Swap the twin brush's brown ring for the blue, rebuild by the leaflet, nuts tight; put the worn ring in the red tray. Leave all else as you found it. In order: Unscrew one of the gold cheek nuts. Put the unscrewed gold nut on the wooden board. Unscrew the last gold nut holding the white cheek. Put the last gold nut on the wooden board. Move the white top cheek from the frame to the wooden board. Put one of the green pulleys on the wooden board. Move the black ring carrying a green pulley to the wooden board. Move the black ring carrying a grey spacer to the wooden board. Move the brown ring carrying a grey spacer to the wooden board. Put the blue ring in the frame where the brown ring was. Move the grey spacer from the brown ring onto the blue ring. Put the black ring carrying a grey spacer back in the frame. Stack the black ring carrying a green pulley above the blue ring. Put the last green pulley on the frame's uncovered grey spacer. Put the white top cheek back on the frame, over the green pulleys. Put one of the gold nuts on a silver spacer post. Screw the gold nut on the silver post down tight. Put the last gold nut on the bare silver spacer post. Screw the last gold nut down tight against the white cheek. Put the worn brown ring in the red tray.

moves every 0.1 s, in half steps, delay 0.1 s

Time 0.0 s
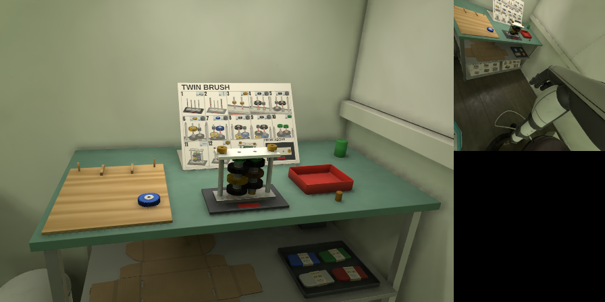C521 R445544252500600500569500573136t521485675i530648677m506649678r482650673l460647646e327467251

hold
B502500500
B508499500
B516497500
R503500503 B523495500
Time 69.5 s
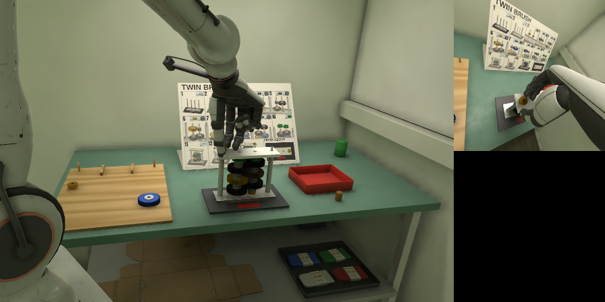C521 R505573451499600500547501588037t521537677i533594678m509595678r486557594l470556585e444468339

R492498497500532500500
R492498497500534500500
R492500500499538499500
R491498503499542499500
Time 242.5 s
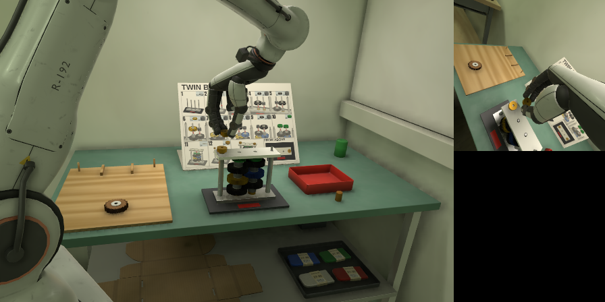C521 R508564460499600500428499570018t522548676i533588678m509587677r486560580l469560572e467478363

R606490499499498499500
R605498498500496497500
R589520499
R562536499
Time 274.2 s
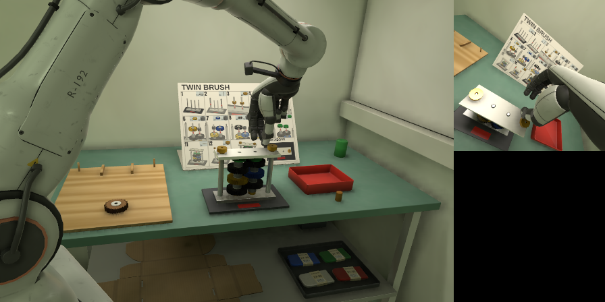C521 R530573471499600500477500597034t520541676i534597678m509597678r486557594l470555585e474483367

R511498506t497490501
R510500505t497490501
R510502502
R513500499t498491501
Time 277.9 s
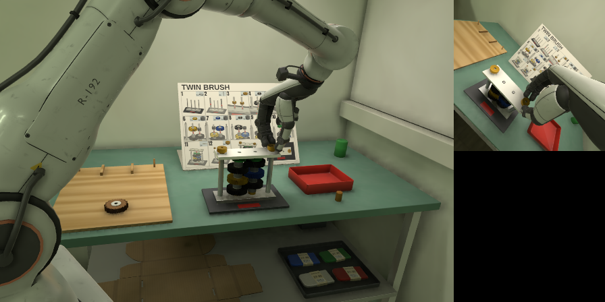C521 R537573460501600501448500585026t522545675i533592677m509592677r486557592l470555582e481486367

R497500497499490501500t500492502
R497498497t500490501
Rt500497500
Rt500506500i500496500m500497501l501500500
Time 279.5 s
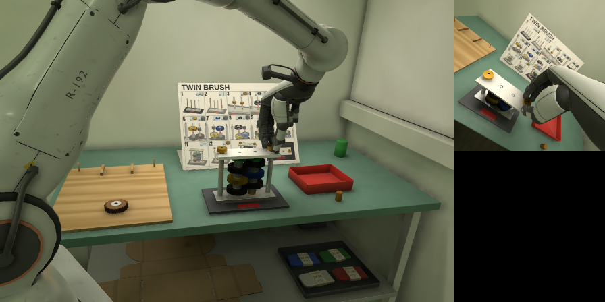C521 R536574460499600499478500597016t520548675i534585677m509587677r486558585l470557577e476482364

R499496499503564497500
R499496499502560496500r499501497l500501497
R499496499500554497500
R499496499500548497500t508527491m499487495r500502498l500501498
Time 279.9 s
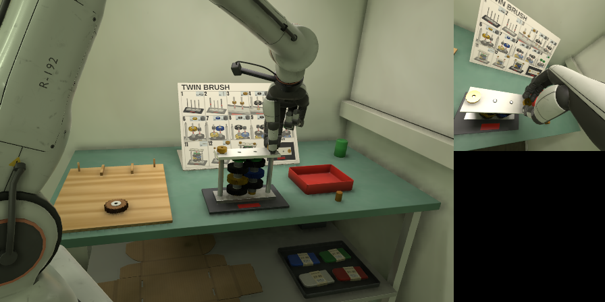C521 R536574460498600500524500597016t518549675i534584677m509587677r486558581l469558574e466475357

R499496499500544497500
R499496499499542496500
R501496499499534499500t510527490i497489496m500486494r500502499
R501496499499518499500
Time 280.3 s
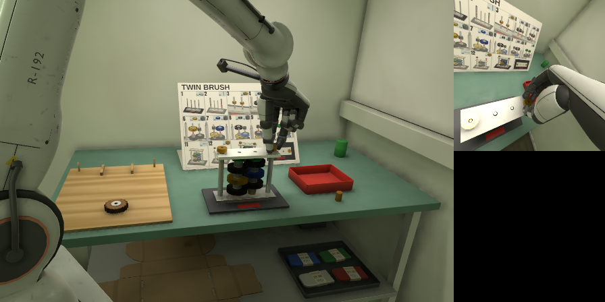C521 R535574460499600501554500584015t517549675i534584677m508588677r486560580l469559572e460473355

hold
Rt512527490
hold
R501496499499506499500
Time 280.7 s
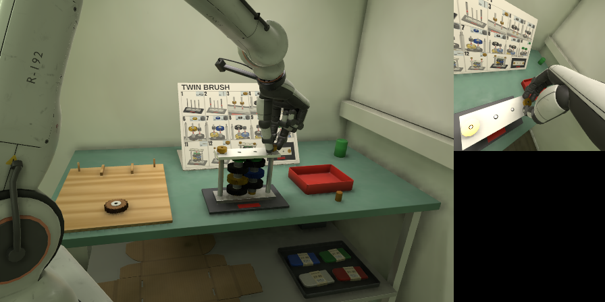C521 R535574460500600500558500582015t517549675i534584677m509588677r486561579l469559572e459473355

R501496499500522500500
R500496497500536500500t513527490
R499498499500542500500
R499496499499538499500
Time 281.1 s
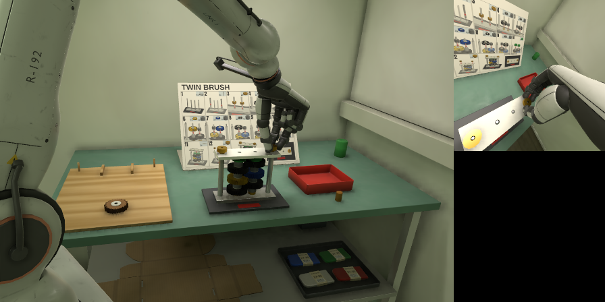C521 R535574460499600501571500570016t517549675i534585677m509587677r486561579l469559572e458472355

R499496499499524499500t515527490i496487496
hold
hold
Rt500524491i498489496m499485494
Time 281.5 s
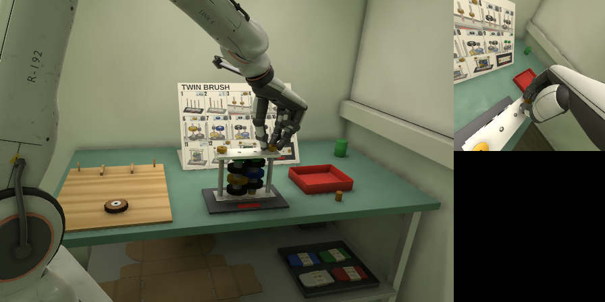C521 R535574460500600501580500560013t531551675i533584677m509588677r486561579l469559572e457473356

R502498493499508499500t493519493i498489496m499484493
R502498493500528500500t491517494
R502498493500546500500t490517494
R502498493497556500500
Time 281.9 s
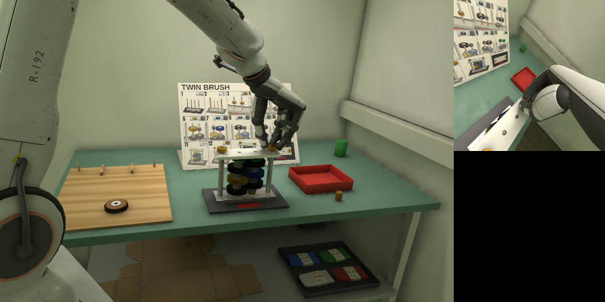C521 R535574461500600501588500548009t532555674i533582677m509588678r486561579l469559572e456473357

R502500493497554500500t491518493i499492497
R499502493497530500500t491517494m499479491
R496504490497510500500t495517493i500494498m499483493
R498506489
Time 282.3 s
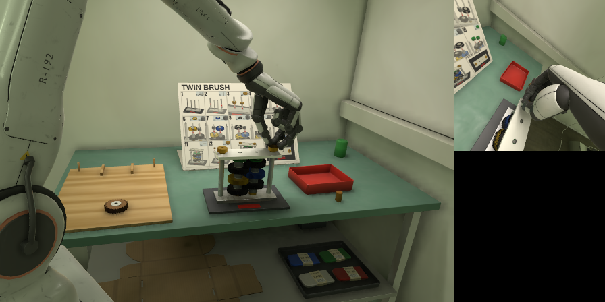C521 R536573461500600502598499521001t530560673i532577675m509588678r486561579l469559572e456475362

hold
R498506489497502500500t496512495i499495498m500487495
Rt499503499i499498500m500496499
R497504491497504500500t500499500i500501500m500501500
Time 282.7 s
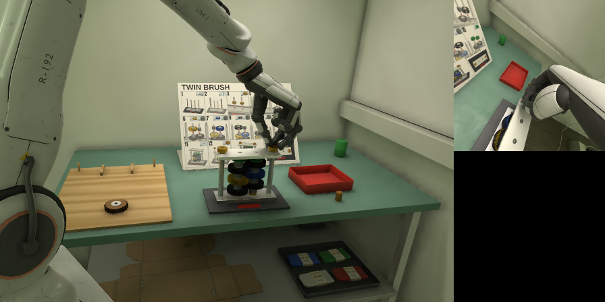C521 R536573461501600501598499521001t531561673i533578675m509589678r486561579l469559572e456475362

R497504491t499498500i500501500
R497504491499498501500t499497500i500502499m500501499
R499504493499468501500i500502500m500502500
R499504493499442501500t497489502i500508501m500505499r500499502l500499502
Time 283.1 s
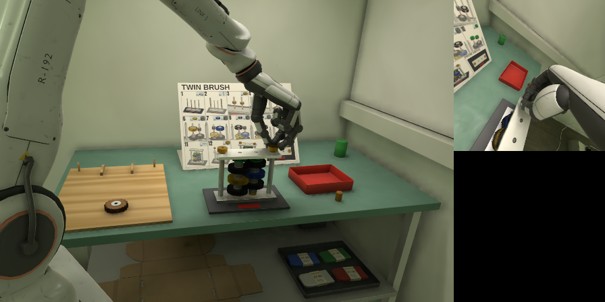C521 R535573461501600501597499523005t531559672i533580675m509592679r486561579l469559572e456475362

R500504492499438501500t492480503i501514502m500507499r500496505l501498505
R500502492500446500500t489476504i501514502m500504500r500495507l500498504
R500498494501454501500t491483502i501507501m500500501r500498508l501498507
R502496496501458501500t497495501i500502501m500498500r500500506
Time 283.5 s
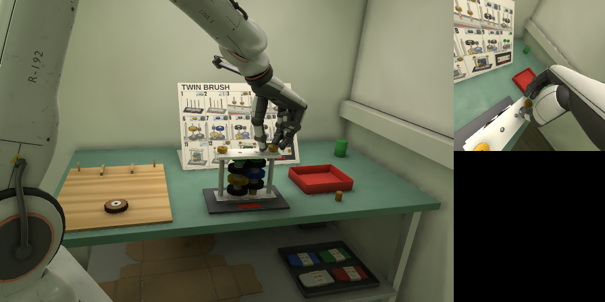C521 R535574460500600499578500562037t523538676i534594677m509598678r486557585l469557576e456473357

R502498496503460500500t500502500r500500503l501500504
R502500496503462500500r500500503l501500502
R502498496501460501500r500500503l500500502
R500498497501460501500r500500503l500500503
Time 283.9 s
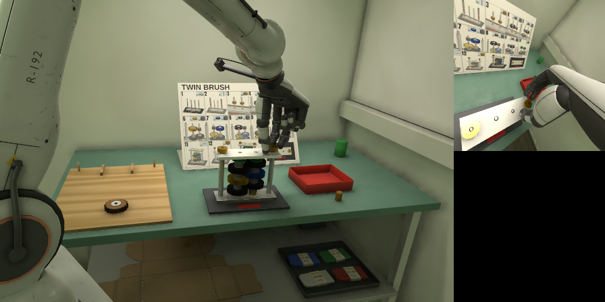C521 R535574460501600500556500583037t521537676i533595678m509596678r486557591l470556582e458473355

R502498496501460501500r500500502l500500502
R500498497501466501500
R500498497501480501500l501499501
hold
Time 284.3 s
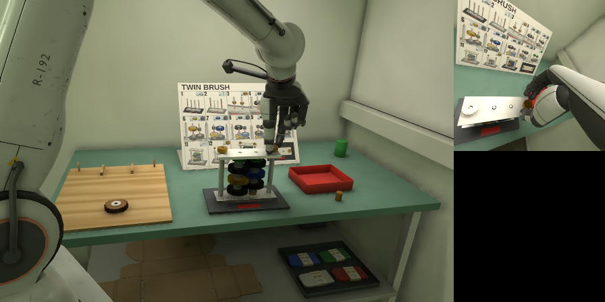C521 R536573460501600500533500594036t521537676i533595678m509596678r486557593l469556584e462474356

hold
hold
R499500499t500503500i500495500m500496500
R499502499t500509500i500490500m500490500
Rt500511500i500488500m500488500
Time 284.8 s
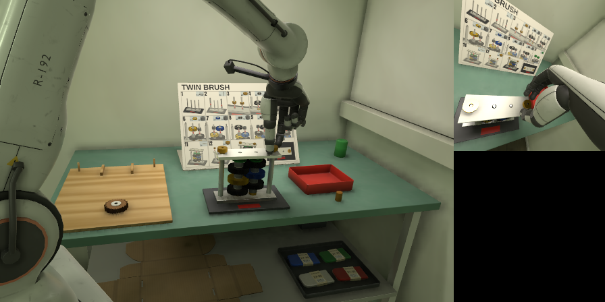C521 R536573460500600500532500595035t521538676i533594678m509595678r486557593l470555585e463474356

Rt500510500i500494500m500495500
Rt500499500
Rt501510496i499496498m500495497r500500498l500500498
R499498499500504500500t502521493i498491496m499489495r500500496l501500496
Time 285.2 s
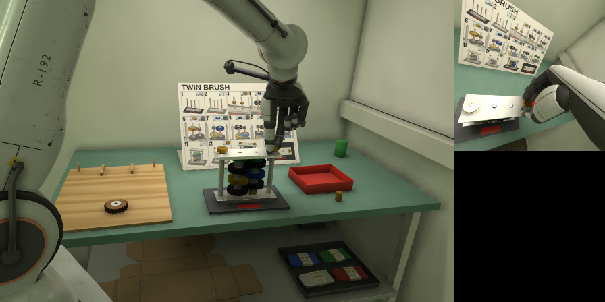C521 R536574460500600500532500595020t521544677i534584678m509587678r486557593l470555585e463474356

R499498499500518500500t503530489i498487495m499485493r500500496
R499498499500532500500r500500496l501501496
R499496499501538499500t503526491i499491497m499486494r500500496l501501496
R499496499501540499500t505528491i498490497m499485494r500500496
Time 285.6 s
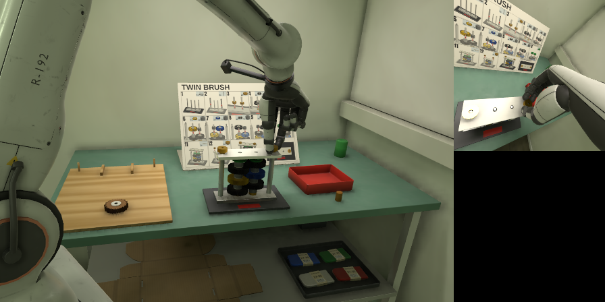C521 R535574460499600500544501590016t520546676i533580676m509586677r486557589l470556581e461473355

R499496499500540500500t507528490m499484493r499501496l500501497
R499496499499540499500r499501496l500501497
R499496499499540499500t510528490r499501496l500501497
R500496497499526499500m499482492r500501497l500501497
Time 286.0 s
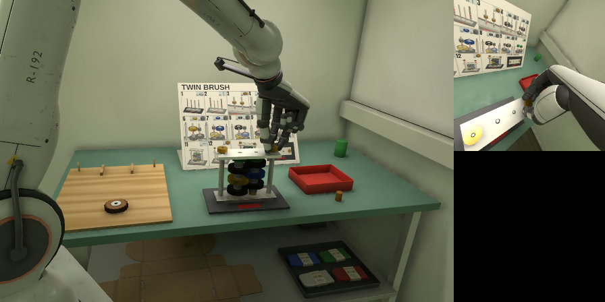C521 R535574460499600501568500573014t519547675i533578676m508588678r486557584l470557576e458472355

Rt505523492i498495497r500501497
R503498494499502499500t500523492i499495497m499480491r500502498l500501498
Rt499522492i499495498l500501499
Rt499524492i499494498m500479491r499502499l500501499
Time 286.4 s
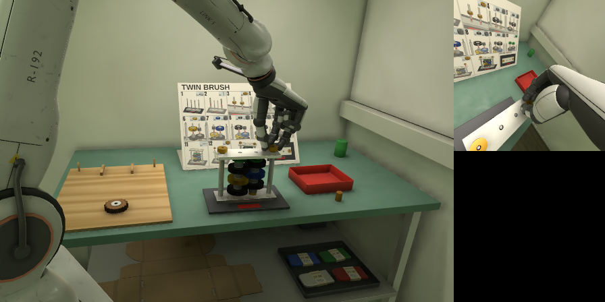C521 R535574461500600500576500565010t525550675i532576675m508588678r486558580l469558573e457473356

R503498494500502500500t498524492r499502499
R502498493500520500500
R502498493500538500500
R502500493499550501500
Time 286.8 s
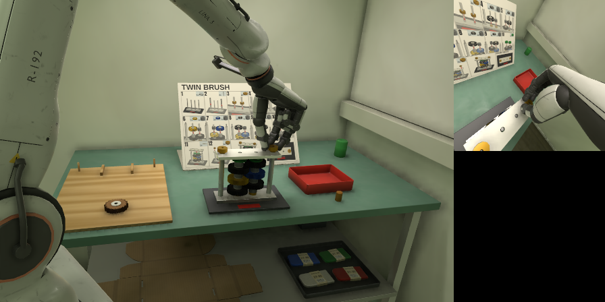C521 R535574461500600501582500558011t524550675i533576675m510589679r485561579l469559572e456473356

R502500493499560501500t499524491i499496499m498477489
R502500493499556499500
R500500492499534499500i500501500m498475488
R497500491497512500500t496515494i499496498m498476489
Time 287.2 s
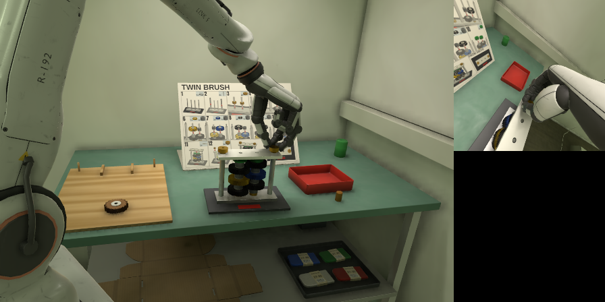C521 R536573461501600502597499522003t525556674i532573675m509589679r485561579l469559572e456474361

Rt496516494i499494498m498475489
hold
Rt497514495m499477490
Rt498506498i500498499m499489496
R496500493499502501500t500500499i500501500m499500500
R495500494499504501500t500499500i500502500m499501500
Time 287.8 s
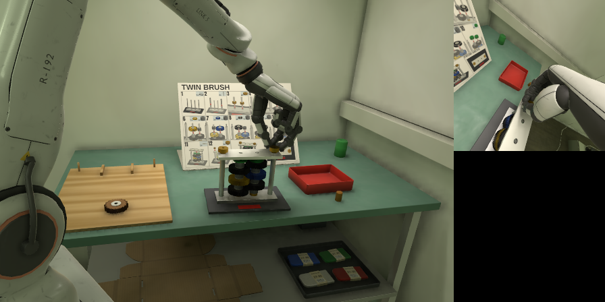C521 R536573461501600501598499520003t525556674i532572675m510590680r485561579l469559572e456475362

Rt500498500i500502500m500501499
R497500494499480501500t500498500i500503500m500501499
R499500496499446501500t500496500i500504500m500502499
R500498494500438500500t498488502i501515502m500505498r500500504l501498505
